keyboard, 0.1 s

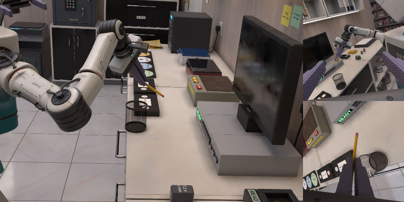R -6 419 1199, 37 75 54, -45 66 -60, 6. L -466 246 1461, 65 7 -76, -76 14 -64, 128. Camera 632, 2 38 92, 100 -6 0

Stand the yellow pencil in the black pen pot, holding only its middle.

R> a7 r2 w9 i1 e2 j3 x5
